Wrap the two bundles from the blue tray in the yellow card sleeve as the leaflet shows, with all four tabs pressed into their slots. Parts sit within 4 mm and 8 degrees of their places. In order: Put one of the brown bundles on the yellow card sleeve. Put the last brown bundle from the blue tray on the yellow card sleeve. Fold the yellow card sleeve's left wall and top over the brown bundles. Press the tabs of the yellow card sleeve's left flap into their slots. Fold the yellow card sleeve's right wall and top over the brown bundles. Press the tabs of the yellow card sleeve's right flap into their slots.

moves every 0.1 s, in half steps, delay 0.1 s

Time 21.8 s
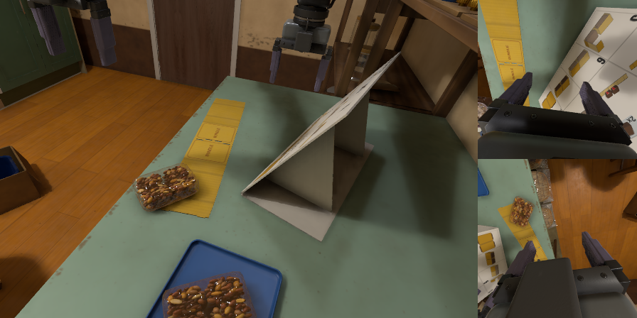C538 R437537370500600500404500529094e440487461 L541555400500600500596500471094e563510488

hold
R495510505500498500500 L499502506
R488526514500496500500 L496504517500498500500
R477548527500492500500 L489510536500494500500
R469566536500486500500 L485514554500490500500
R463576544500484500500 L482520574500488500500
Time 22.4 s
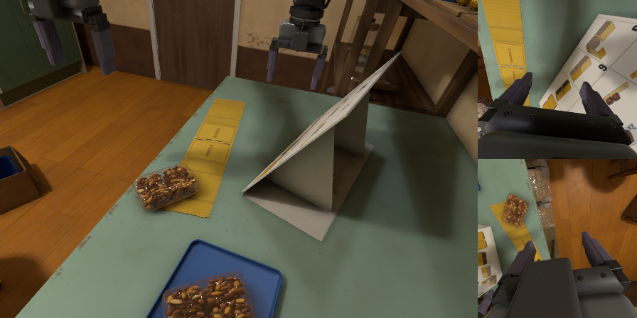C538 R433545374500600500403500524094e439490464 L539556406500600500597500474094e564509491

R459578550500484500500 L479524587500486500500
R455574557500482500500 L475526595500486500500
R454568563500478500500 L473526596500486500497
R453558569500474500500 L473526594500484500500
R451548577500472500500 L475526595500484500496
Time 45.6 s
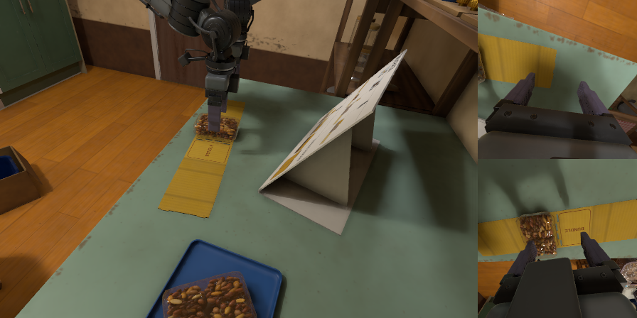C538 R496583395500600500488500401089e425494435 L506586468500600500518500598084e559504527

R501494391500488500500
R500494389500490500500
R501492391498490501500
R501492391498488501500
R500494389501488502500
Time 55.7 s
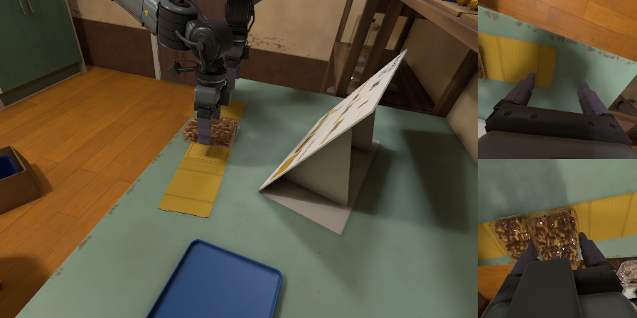C538 R492586390500600500482500402081e420507439 L506586468500600500518500598084e561499526

R536498497500494500500 L516500499500494500500 B493495483
R530498495500494500500 L515500498500496500500 B494495485
R527500497 L513500501500496500500 B495496487
R522500497500496500500 L510500501500496500500 B496496489
R518498498500496500500 L509500499499496498500 B497497491
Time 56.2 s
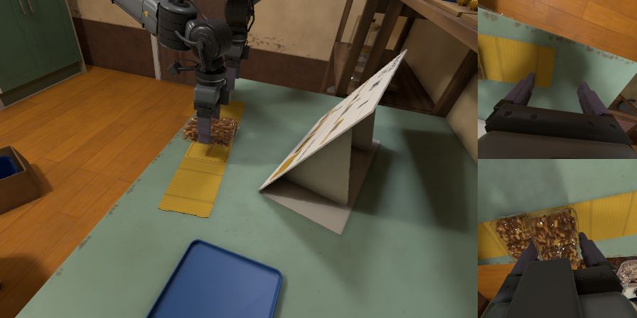C538 R492586390500600500481500402081e420508440 L506586469500600500518500598084e561498526

R513498498 L506500498 B497498493
R509498499500498500500 L504500499500498500500 B498499496
hold
hold
hold
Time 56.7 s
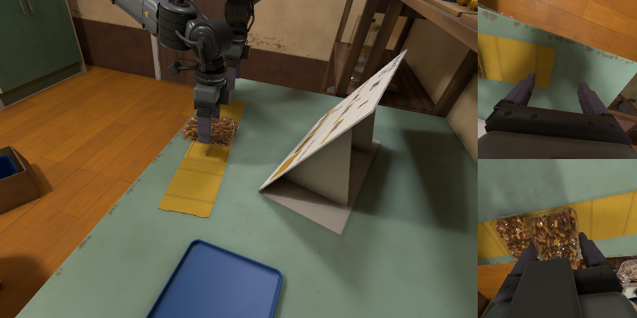C538 R492585390499600500482500402081e420509440 L506586469500600500518500598084e561497526

R500516497500500500496 L500500500
R500532497500500500509
R499536496
R499534496
R500530497499498498500
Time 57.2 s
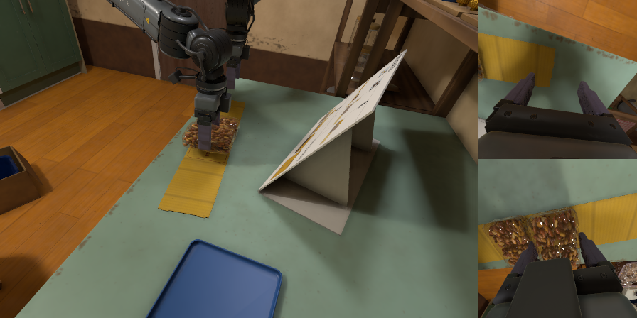C538 R492592390499600500482500402081e421509437 L506586469500600500518500598084e561497526

R502524499499498498514
R500514500500500500504
R500504500500500500497
hold
hold
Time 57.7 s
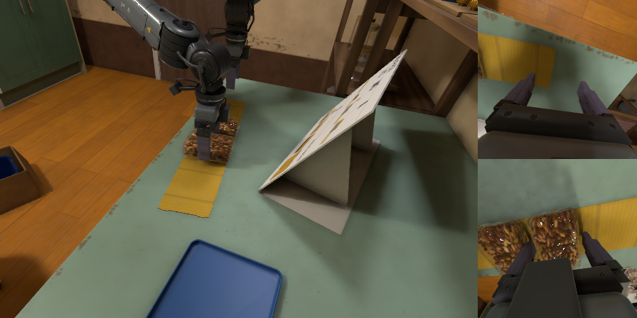C538 R492596389500600500483500402094e422509436 L506586469500600500518500598084e561497526

R500500500500502500497
hold
hold
R498500501500500500496
hold
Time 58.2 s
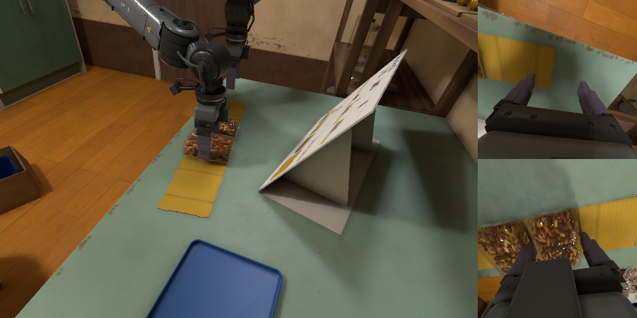C538 R492596389500600500482500402088e422509436 L506586469500600500518500598084e561497526

R500500500500500500497
hold
hold
R500486500 L497506482
R500470500 L493514466
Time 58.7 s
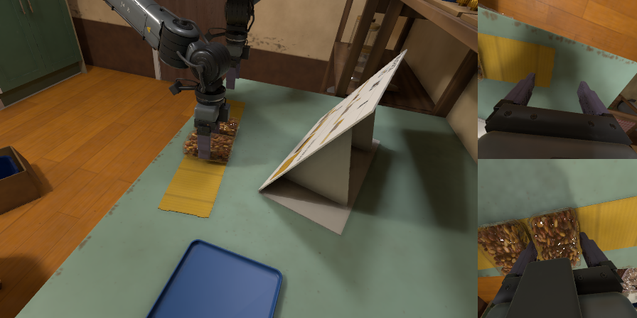C538 R492596389500600500482500402084e421509436 L506586469500600500518500598084e561497526

R499462498 L491518453
R499464496 L491520450
R495472472 L492522447
R490480441500500500460 L490522445
R485490417500500500460 L489520444
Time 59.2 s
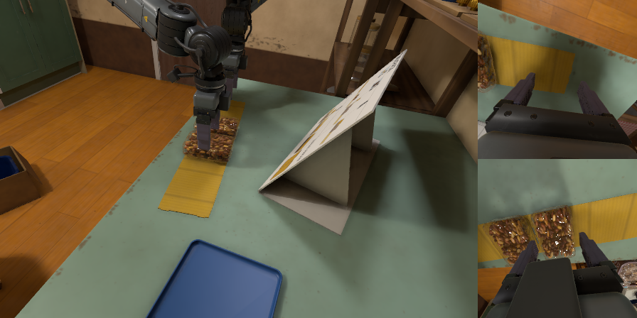C538 R491587385500600500482500402084e423509438 L504591455500600500518500598084e551503519

R484500408500500500460 L490520445
R482504407 L491522450
R482506410498500501500 L490520455
R481508418494500502464 L493518470
R481512425490500503500 L498518487
